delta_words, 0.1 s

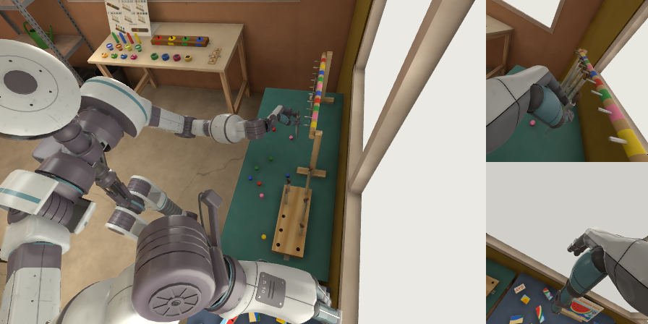R 6 508 49, 0 100 0, 97 0 -26, 119, tips 21 -14 152, 30 130 154, 6 130 155. L 141 981 861, 86 50 0, 0 0 -100, 1, tips 21 -44 153, 24 -75 154, 9 -56 78. Base. Camera 1253, -11 83 54, 99 13 0

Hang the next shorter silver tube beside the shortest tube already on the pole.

R right 0t500500500 L right 25 up 6 away 47 tipaway 0 close 1t500493498i501507498m500500500 B500500500
